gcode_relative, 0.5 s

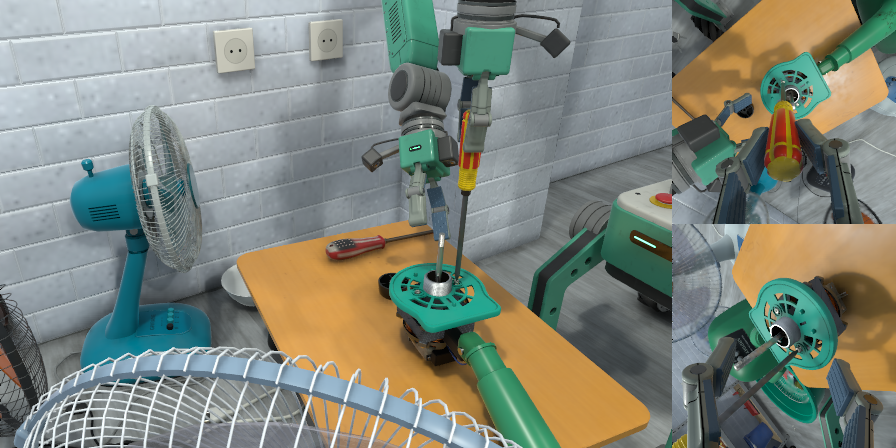R 495 -142 410, 29 64 -71, -73 -33 -60, 80. L 486 -89 557, 2 1 -100, 45 89 1, 24. Base. Camera 936 429 788, -40 -79 -46, -89 46 0

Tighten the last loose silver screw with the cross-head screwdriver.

T2 G91 G1 X0.7 Y2.1 Z1.3 A-0.2 B-0.4 C61.0 S0.0
